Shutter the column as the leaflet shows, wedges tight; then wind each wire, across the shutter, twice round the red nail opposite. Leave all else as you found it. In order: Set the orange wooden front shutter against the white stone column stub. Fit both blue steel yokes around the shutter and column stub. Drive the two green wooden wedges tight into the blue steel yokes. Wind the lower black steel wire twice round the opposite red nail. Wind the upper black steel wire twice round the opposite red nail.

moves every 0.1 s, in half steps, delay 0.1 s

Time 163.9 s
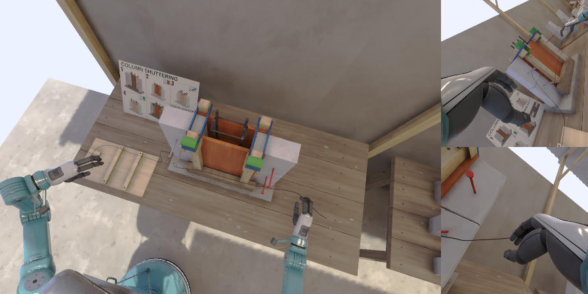C569 R586746282514549586535416542025t515529625i520568624m504568625e547726166 L388711308542582539425556463066t515494625i521413626m504413626e320749272

R501500493502502499500i500505502m501497499
R500492487i500504502
R499486480i500503502m500496500
R500480473500500500500i500503502
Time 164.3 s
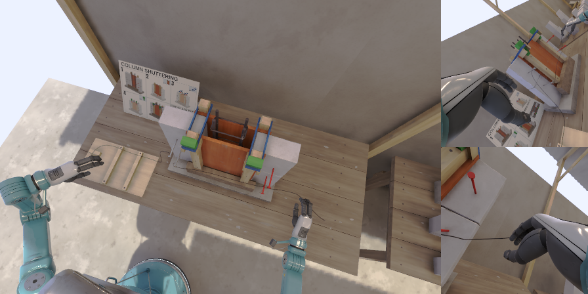C569 R585745280514548586535416541024t515528625i521568625m504567625e546726164 L388711308542582539425556463066t515494625i521413626m504413626e320749272

R501476466i500503502
R502476465i500504501m500497499
R503482476
Ri499505500
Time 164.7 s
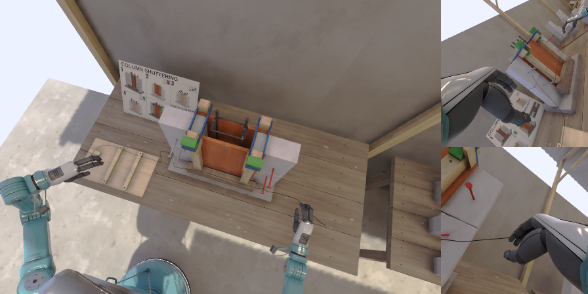C569 R584742275514549586534416542021t515528625i522564626m504564625e545726158 L388711308542582539425556463066t515494625i521413626m504413626e320749272

R506492495
hold
Ri499507501
Rm499500500
R508496503505500513500i499508501m500501500
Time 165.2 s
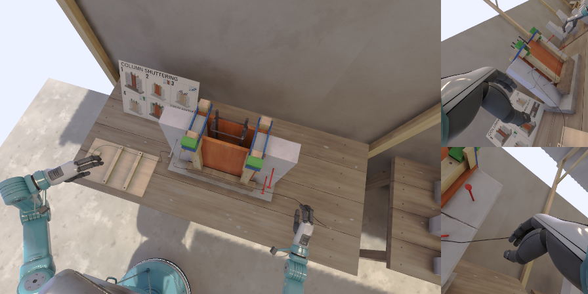C569 R584742274514549586534416542021t515528625i521564625m504564625e545726157 L388711308542582539425556463066t515494625i521413626m504413626e320749272

R513496516507496537500
R515498526511494553500i499508501
R517500529513494556500
R516500528513494556500m500499500
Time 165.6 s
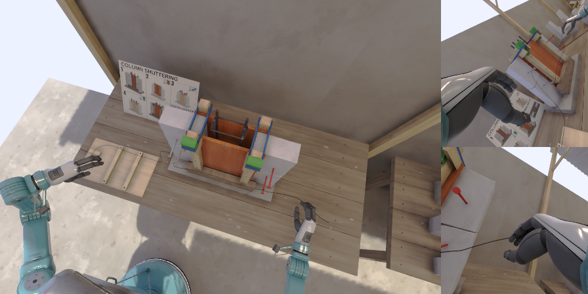C569 R585742279498546589554426540021t515528625i521564625m504566625e546726163 L388711308542582539425556463066t515494625i521413626m504413626e320749272

R515500524512494554500i500509502
R513502520510494551500
R514504518511492548500i500510502
R515504517510490546500m500498500
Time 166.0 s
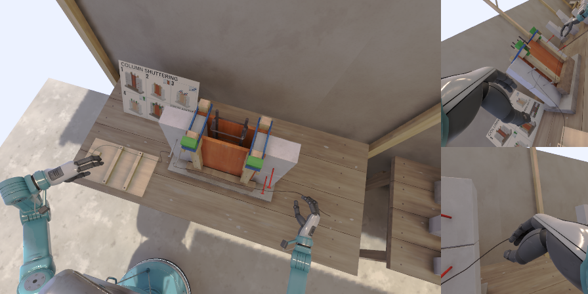C569 R586743284477535591575447539022t515528625i520564625m504566625e547726170 L388711308542582539425556463066t515494625i521413626m504413626e320749272

R514504515508488547500
R519500511506488542500i501511502
R529498503502490535500
R543494496499492530500
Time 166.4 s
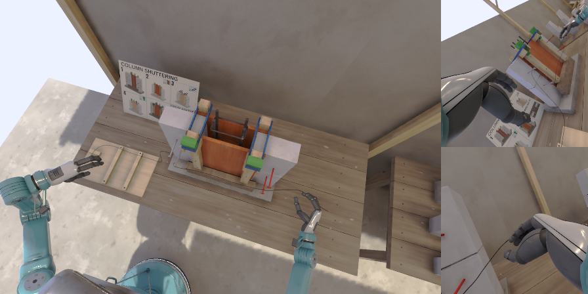C569 R587743287460522589584469546021t515528625i520563625m504565625e547725178 L388711308542582539425556463066t515494625i521413626m504413626e320749272

R554490488495496525500i501513502
R557488480490500521500i501515502
R560486472488504517500i502519503
R558484468491508513500i502523504
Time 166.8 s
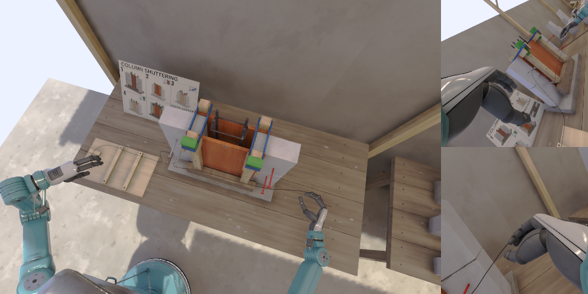C569 R592743287449520584583486554016t515528625i520554623m504564625e546723186 L387711309542582539426556463066t515494625i521413626m504413626e320749272

R553486471497510508500i502528504
R504504498502500499500t500501500i503530505m499498500 B500500500
Ri503532505
Ri503528504
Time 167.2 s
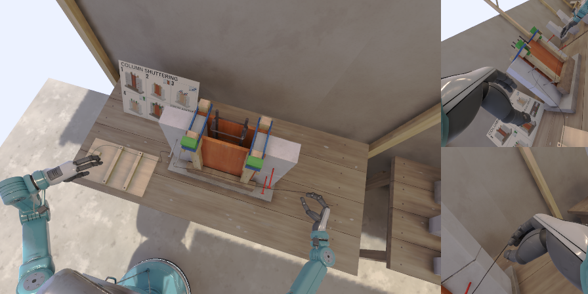C569 R591744288446521581582490557020t515529625i521563625m504564626e546723188 L387711308542582540425556463066t515494625i521413626m504413626e320749272

Rt500501500i502523502
hold
R518496491m501498499
R516496492i501520501
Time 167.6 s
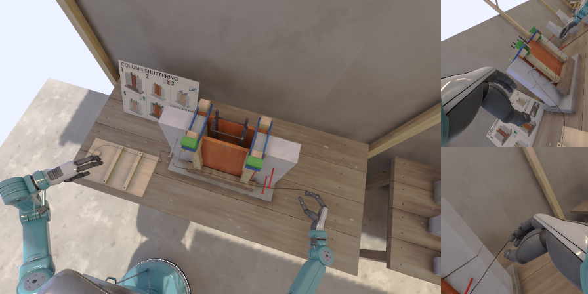C569 R591744287445522581581490557021t515530625i522566626m503564626e546723188 L387711308542582539425556463066t515494625i521413626m504413626e320749272

R514496493i501519501
R512496494i501518501
R511496495i501516501
R511498495m500497499
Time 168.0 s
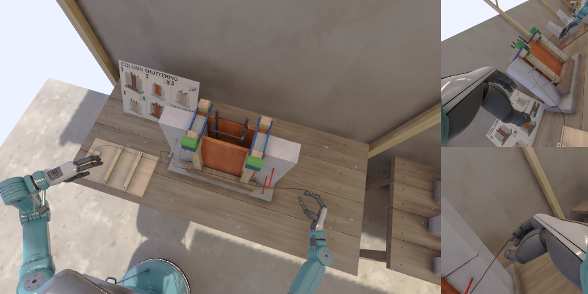C569 R590744287446521581581490557021t515530625i522568626m504564625e546723187 L387711308542582539425556463066t515494625i521413626m504413626e320749272

R511498495i500496499m500499500
Rt515507499i500509501m500505502
Rt538523491i502534498m500522505
Rt549541476i504564486m500553500
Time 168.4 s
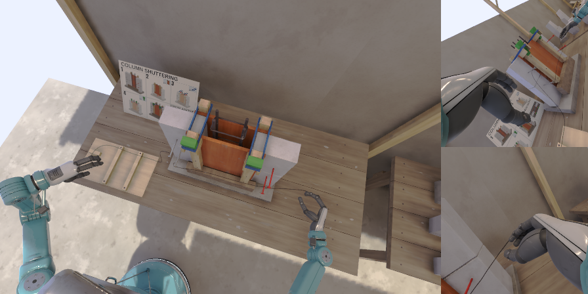C569 R591744287446521582582489556018t523533625i521566625m504567626e546723186 L387711308542582540425556463066t515494625i521413626m504413626e320749272

Rt536554462i505573474m500575482
Rt505556455i505561475m500565472
Rt493536469i503535477
Rt486518486i501508492
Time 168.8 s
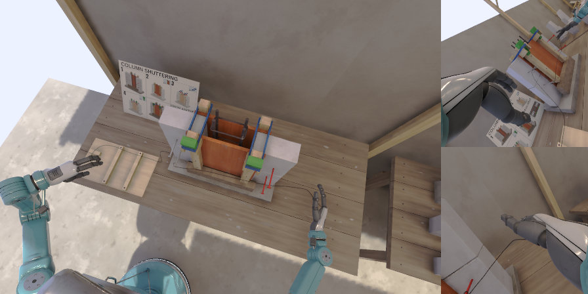C569 R592744286447521582583490556033t567593582i526636605m504646610e547723186 L388711308541582540425556463066t515494625i521413626m504413626e320749272

Rt492506497i501506494
Rt495503499
Rt498501500
Ri500501498
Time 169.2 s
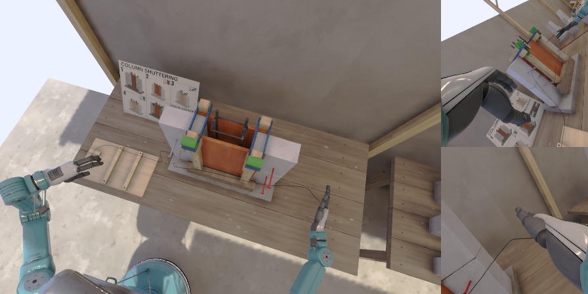C569 R592744287448521583583489555029t556604574i527644597m504653603e546723186 L388711308541582540425556463066t515494625i521413626m504413626e320749272

Ri500501498
hold
Ri500501498
R499498498i500501498
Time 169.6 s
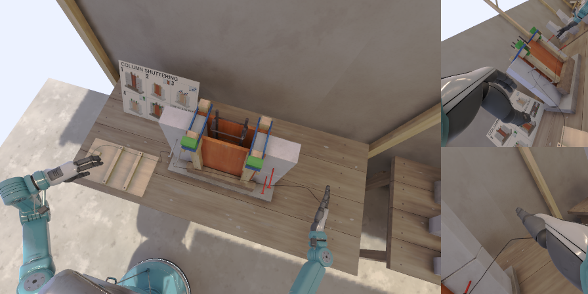C569 R592744287448521583583489555029t556604574i527642599m504653603e546723186 L387711308541582540425556463066t515494625i521413626m504413626e320749272

R494486492i500502497
R487474484i500502497
R480462474
R478458471
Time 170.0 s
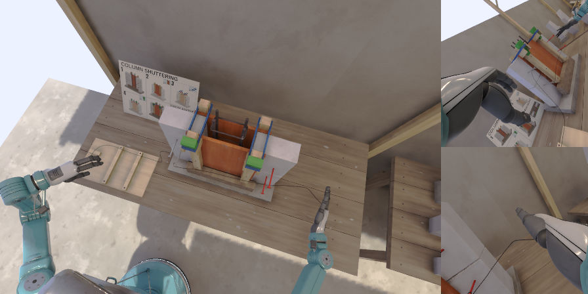C569 R589739284448521583583490555028t556604574i526641600m504653603e547720179 L387711308542582540425556463066t515494625i521413626m504413626e320749272

R480460474
R486470480
R492484488
hold
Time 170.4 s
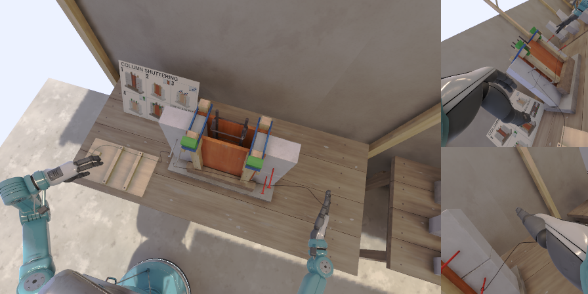C569 R586732279448521583583489555028t556604574i526641600m504653603e547719171 L387711308542582540425556463066t515494625i521413626m504413626e320749272

hold
hold
Rt503498501i500501499
Rt518481512i498493507m500494506
Rt521452530i496480517m500479516
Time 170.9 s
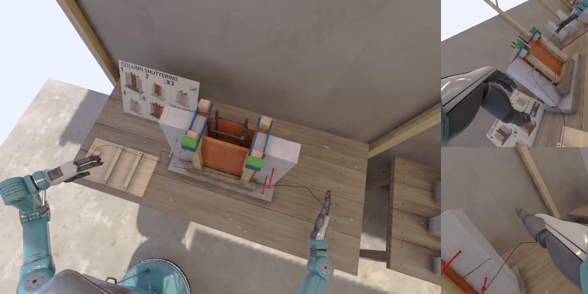C569 R586732279448521583583489555029t557603575i526641600m504653603e547719171 L387711308541582540425556463066t515494625i521413626m504413626e320749272

Rt500424544i496473520m500464520
Rt457409540i497473516m500463515
Rt445427522i498482509m500476508
Rm500487503
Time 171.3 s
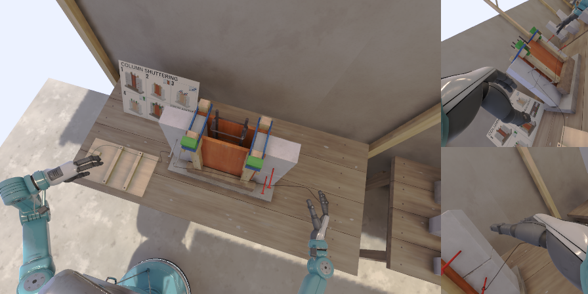C569 R586732279448521583583489555079t552519624i522612622m504615624e547719171 L387711308541582540425556463066t515494625i521413626m504413626e320749272

Rt480479497
Rm500497500
Rt493496499
hold
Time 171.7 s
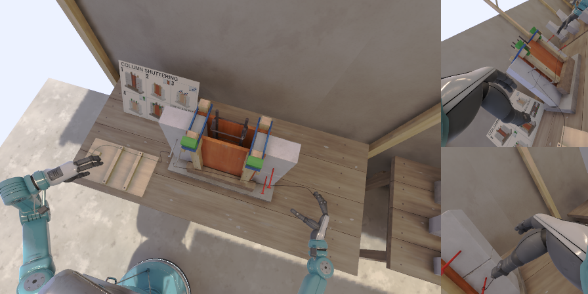C569 R586732279448521583583489555096t520488623i521606624m504606626e547719171 L387711308541582540425556463066t515494625i521413626m504413626e320749272

hold
R487502493512500501500t498504501i500492501m500496500
R475506486521502501500t499509501i500486501m500491500
R470508481526502503500t500513501i500485501m500488500
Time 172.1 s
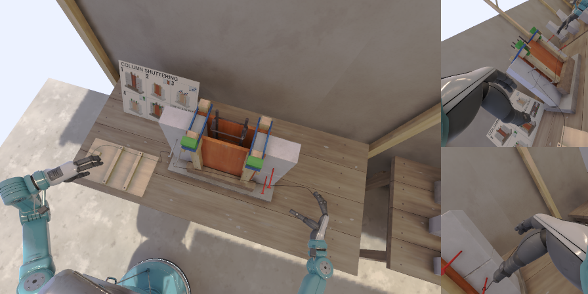C569 R584733278448516584583487554096t515489623i521601625m504604625e547722167 L387711308541582540425556463066t515494625i521413626m504413626e320749272

R470506481527502504500t500513501i500487500m500488500
R471506483527502504500i500487500m500488500
R472506485526502507500t500504499i500488500m500488500
R474506484523504511500t500502498i500488500m500488500
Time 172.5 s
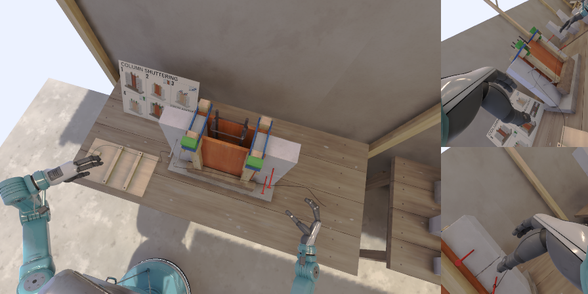C569 R578733275449499586584479550067t515504626i521583625m504589625e546725162 L387711308541582540425556463066t515494625i521413626m504413626e320749272

R473508487521504514500t500506499i500488500m500488500
R475508490518504518500t500510500i500488500m500488500
R477510494514504522500t500511500i500495500m500488500
R476512497509506531500t500511500i500495500m500490500
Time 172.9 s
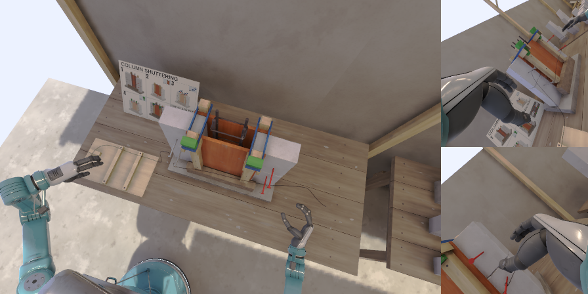C569 R573734272453481586588482544045t515511625i521569625m504574625e546727160 L387711308541582540425556463066t515494625i521413626m504413626e320749272

R473514500508508538500t500511500m500495500
R471512501512512546500t500511500m500497500
R470514502513516552500t500502500i500498500m500498500
R470516502514524563500t500507498i500494499m500495499
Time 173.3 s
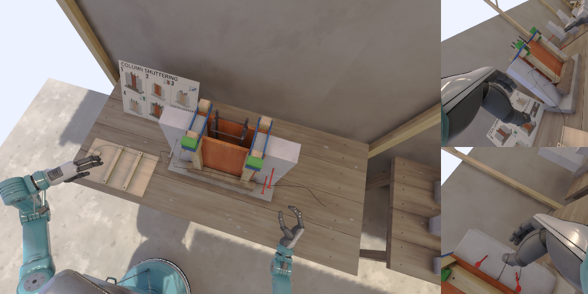C569 R568736272468462587593506537027t515524625i521566625m504567625e545727159 L387711308541582540425556463066t515494625i521413626m504413626e320749272

R470516502514530571500t500504500i500499500m500499500
R471518504509534580500t500507499i500497499m500499499
R472520503507536589500t500500501i500503500m500502500
R475518504503534595500t499500500
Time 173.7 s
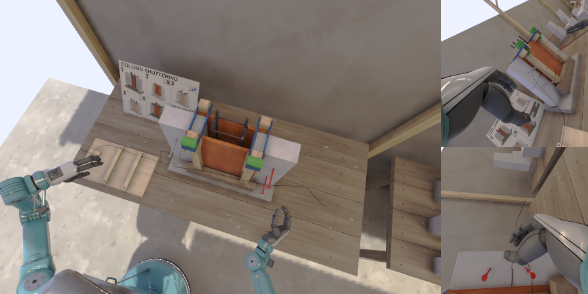C569 R563739272513449585583552519019t515529624i521562625m504564625e547726166 L387711308541582540425555463066t515494625i521413626m504413626e320749272

R479514504503528595500i500503501
R486510503505518589500
R492510502510510582500
R497508499517500572500
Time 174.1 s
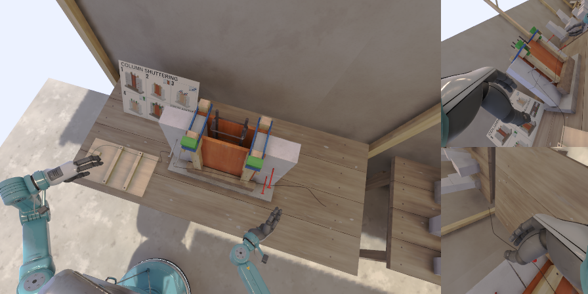C569 R560742273555470578536593511022t515528624i521565626m504565625e547723170 L387711308541582540425556463066t515494625i521413626m504413626e320749272

R500508500523492562500t501500500
R503508501528488555500
R504508503532486551500
R504508503539486550500
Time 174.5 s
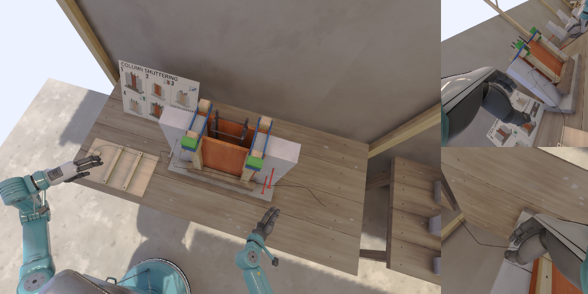C569 R561745273561483577491595528022t515528624i521565626m504565625e546724161 L387711308542582540425556463066t515494625i521413626m504413626e320749272

R504506503541488555500
R504506504542490566500
R506506508544490578500
R507506510543492588500
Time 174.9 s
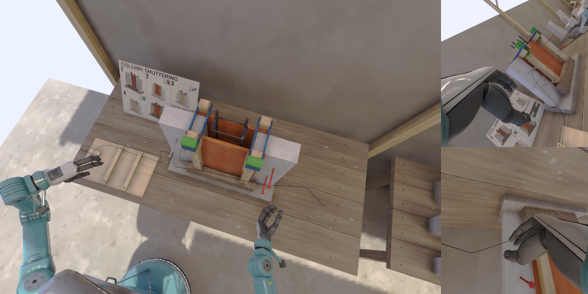C569 R562746274562487577450569552022t515528624i521565626m504565625e544726154 L387711308542582540425556463066t515494625i521413626m504413626e320749272

R507504510540492596500
R506500512540492601500
R509498513540496601500
R513494516539504599500
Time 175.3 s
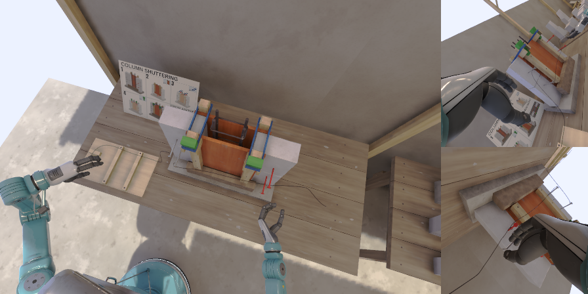C569 R563747276560508579420502560022t515528624i521565626m504565625e544727155 L387711308542582540425556463066t515494625i521413626m504413626e320749272

R516494519538510602500
R522492525536514603500
R527492531532518603500
R533492548524518596500
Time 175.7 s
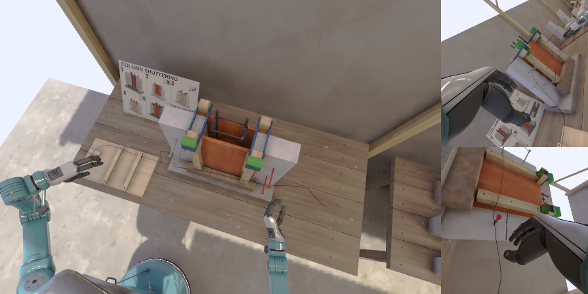C569 R567747281552529580450434556022t515528624i521565626m504565625e546726162 L387711308541582540425556463066t515494625i521413626m504413626e320749272

R536494558517514583500
R523498542510506551500
R508498516504502521500
hold
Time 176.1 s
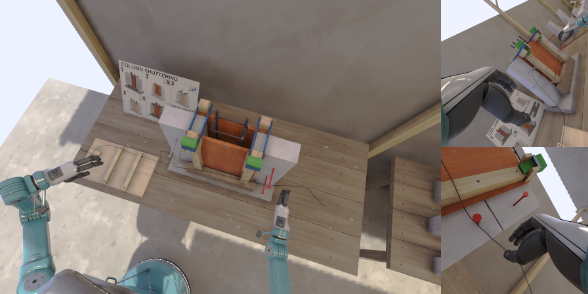C569 R572747290540544581493414550022t515528624i521565626m504565625e547725171 L387711308541582540425555463066t515494625i521413626m504413626e320749272

hold
hold
R510510524515500503500
R517518547529498508500t500502500i500496500m500498500
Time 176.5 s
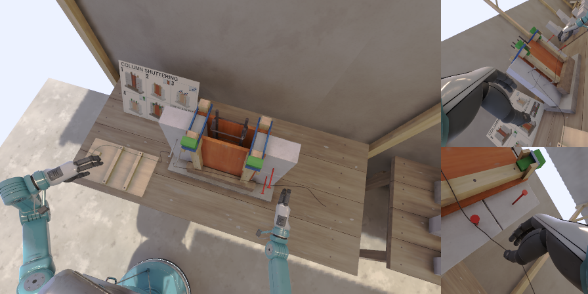C569 R573746290540543581494413549022t515528624i521565626m504565625e547725173 L387711308541582540425556463066t515494625i521413626m504413626e320749272

R518524554525492510500t500504500i500494500m500496500
R516518541518490509500m500496500
R515512530511490508500t500504500i500494499m500496500
R513508525505490509500t500504500i500494499m500496500
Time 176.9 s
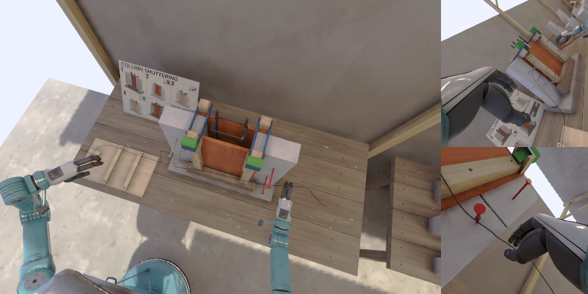C569 R576750300532531589497406534014t516532624i521560626m504562625e546728188 L387711308541582540425556463066t515494625i521413626m504413626e320749272

R511504517504492507500i500495500m500496500
R506500508504494507500t499504500i500496500m500496500
R502498504504494507500t499504500i500496500m500496500
R500494500502494504500t500504500i500496500m500495500
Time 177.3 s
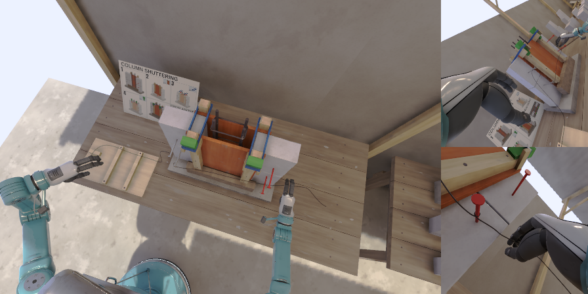C569 R578751304525530592501405531005t515536624i521554625m504557625e545729192 L387711308541582540425556463066t515494625i521413626m504413626e320749272

R493492495493492499500t500504500i500497500m500495500
R484488486479488495500t500504500m500495500
R471484479459486485500t500504500
R461482477443486473500t500503499i500497499m500499499
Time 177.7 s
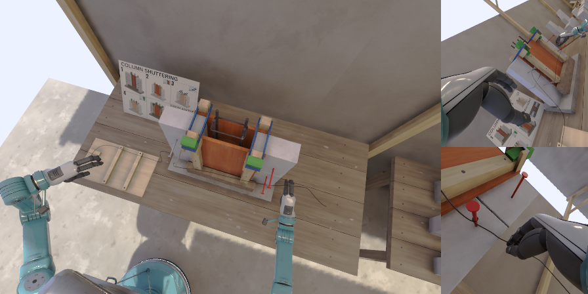C569 R575749302519539590497409540000t515540625i521551626m504551625e547725185 L387711308541582540425556463066t515494625i521413626m504413626e320749272

R462480483443494464500t501508497i499493498m500498499
R470482493452502459500t502514495i499489496m500496498
R473488500468504463500t503516494i499488495m500495498
R476492501480502470500
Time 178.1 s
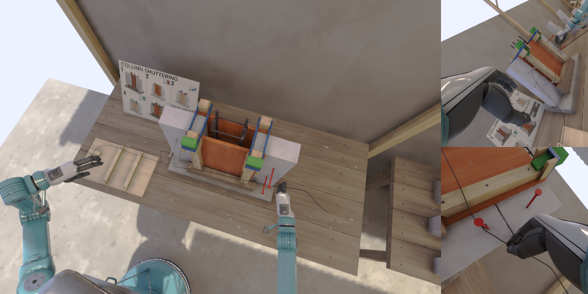C569 R569746298531563571475433570000t514541624i521550625m504549624e547720178 L388711308542582540425556463066t515494625i521413626m504413626e320749272

R479496499484502472500e501530493
R484494499486504473500i498491496
R478496500484504463500
R471492501484504450500
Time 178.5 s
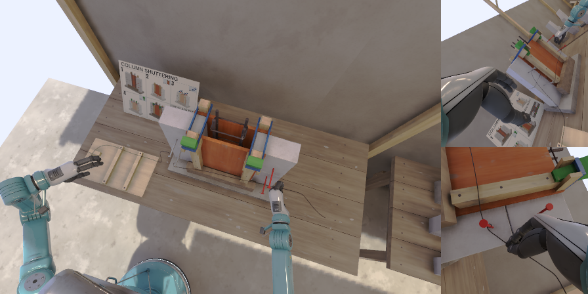C569 R566744298547562563464449578000t514543623i522548625m504549624e547724177 L387711308541582540425556463066t515494625i521413626m504413626e320749272

R475494499488504459500
R485500501495502480500
hold
hold
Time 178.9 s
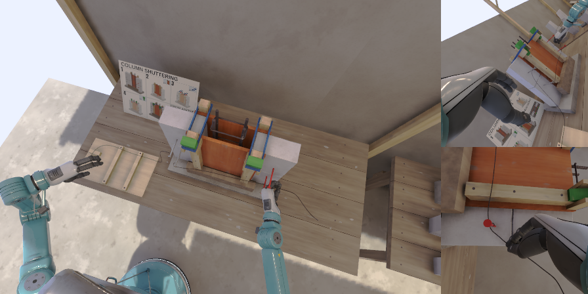C569 R563742297562553557456464582000t513543623i522548625m504549624e547724178 L387711308541582540425556463066t515494625i521413626m504413626e320749272

R489506496505506484500
R481504494511512463500
R471502492511510447500
R465502493508504436500
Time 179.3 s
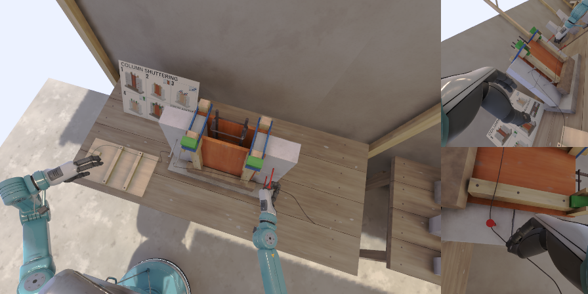C569 R562742296573539556454468583000t514543623i522548625m504549624e547728178 L387711308541582540425556463066t515494625i521413626m504413626e320749272

R461502493502496429500
R460506496495490428500
R461508498489486429500t503513495
R463510498487484430500
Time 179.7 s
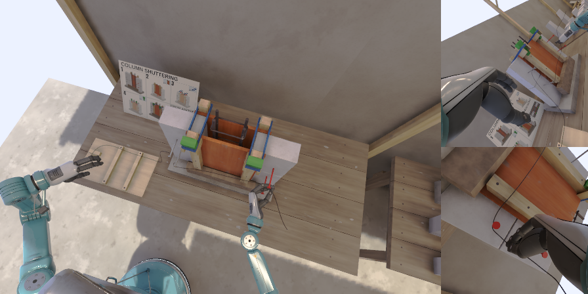C569 R554740295581499559441494580000t514543623i522548625m504549624e547731178 L387711308541582540425556463066t515494625i521413626m504413626e320749272

R466514499485486431500
R470516497484488437500
R479510499488492459500
hold
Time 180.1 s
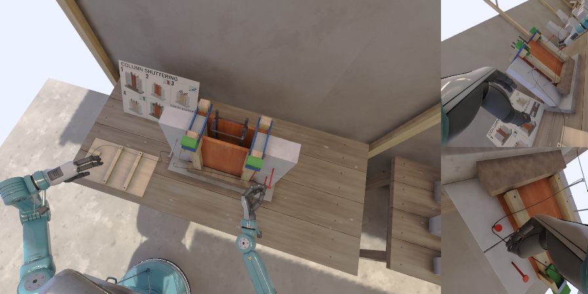C569 R547742295567470568439532573000t513543623i522548625m504549624e547731177 L387711308541582540425556463066t515494625i521413626m504413626e320749272

hold
hold
R481514498497494468500
R463528498495490433500
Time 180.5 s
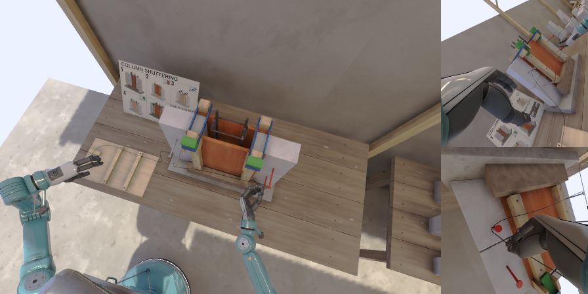C569 R546742295564467569440536572000t513543623i522548625m504549624e547732177 L387711308541582540425556463066t515494625i521413626m504413626e320749272

R462540499490490418500
R470542499484494416500
R481546498482498415500
R491546500482502415500
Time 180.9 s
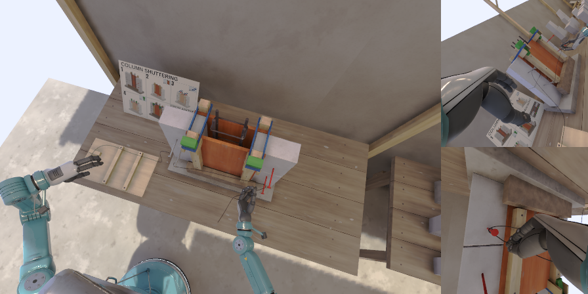C569 R538749295533445577468570564000t513544623i522548625m504549624e547734178 L387711308541582540425556463066t515494625i521413626m504413626e320749272

R500544500482502415500e499498512
R508544498482502415500
R515540495483500417500
R521540494483498417500
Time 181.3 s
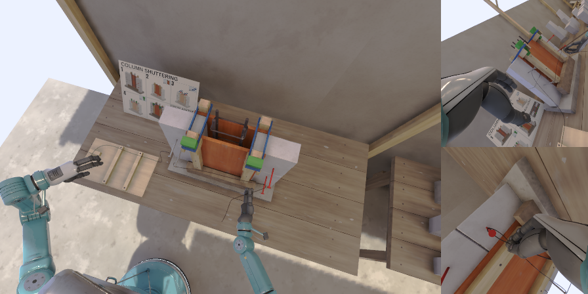C569 R537758296498445584518582554000t513544623i522547625m504549625e546734180 L387711308541582540425556463066t515494625i521413626m504413626e320749272

R527534495484500416500
R529528496488502419500
R519516497493502450500
R508506498497502481500
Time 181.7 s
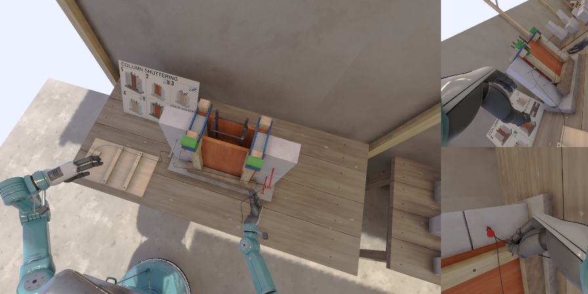C569 R541765295471464589562564546000t513544623i522547625m504549625e546734180 L387711308541582540425556463066t515494625i521413626m504413626e320749272

hold
hold
hold
R516506501496498466500
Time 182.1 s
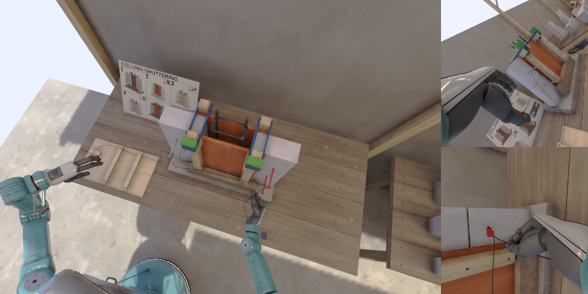C569 R542766295470465589564562546000t513544623i522547624m504549625e546734180 L387711308542582540425556463066t515494625i521413626m504413626e320749272

R532512502490496431500e501490506
R540512500485496418500
R539508498485498418500
R541502497485500418500
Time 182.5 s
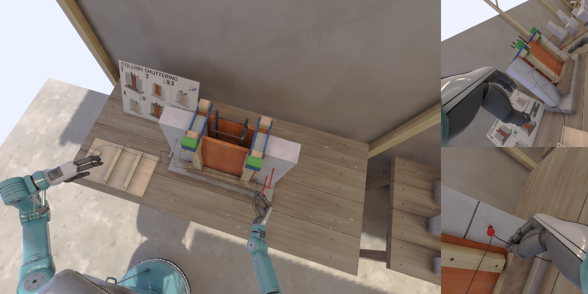C569 R548769295457494590587524544000t513544623i522547624m504550625e547733180 L387711308542582540425556463066t515494625i521413626m504413626e320749272

R544498498486498415500
R546490502486496415500
R546484506489496416500
R546474510491494417500
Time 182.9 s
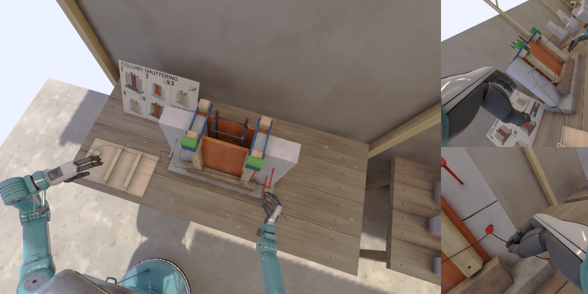C569 R558768295462529588585473546000t513544623i522547624m504550625e547731179 L387711308542582540425556463066t515494625i521413626m504413626e320749272

R541466511489490416500
R536456509489490416500e501478502
R528448506490490418500
R513440504493488420500
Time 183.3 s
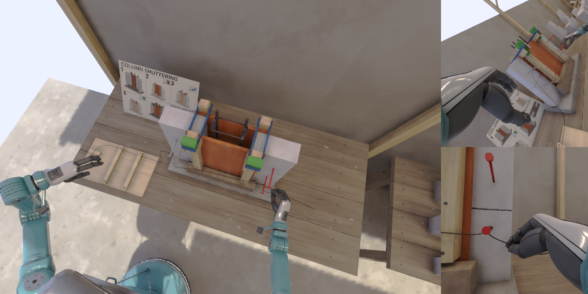C569 R566761297482554582552434554000t513544623i522547624m504550625e547727180 L387711308541582540425556463066t515494625i521413626m504413626e320749272

R499436503497486423500
R485436505502482429500
R475442508502480438500
R480464505501486462500
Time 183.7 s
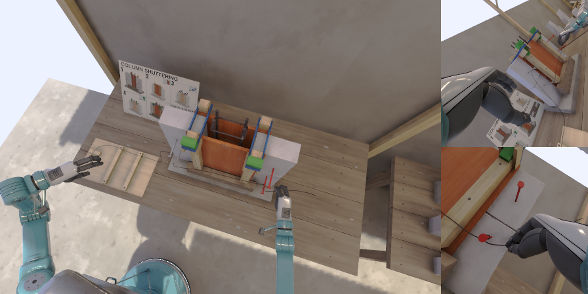C569 R565748298502558581505419558000t513544623i522547624m504550625e547724178 L387711308541582540425556463066t515494625i521413626m504413626e320749272

R490486503
hold
hold
R498502505496498502500t504510496i498495497m501498498
